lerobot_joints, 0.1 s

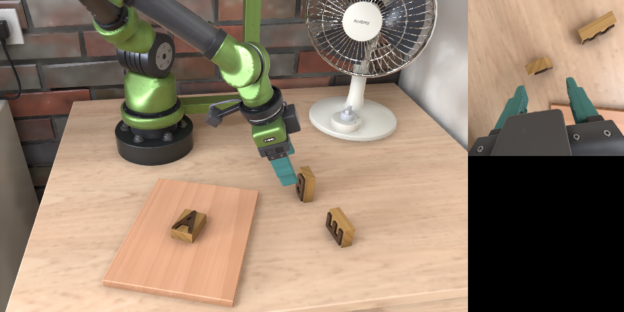R joints 38 41 82 130 -44 43 -26, 238 235 89, -11 39 -92, 97 -16 -19, 62. Camera 866 42 538, -82 13 -56, 15 99 1
{"j1.pos": 37.6, "j2.pos": 41.4, "j3.pos": 82.1, "j4.pos": 130.1, "j5.pos": -43.8, "j6.pos": 43.1, "j7.pos": -26.4, "grip.pos": 66}

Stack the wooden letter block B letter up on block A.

{"j1.pos": 36.7, "j2.pos": 40.5, "j3.pos": 82.5, "j4.pos": 134.4, "j5.pos": -47.5, "j6.pos": 32.2, "j7.pos": -26.1, "grip.pos": 66}
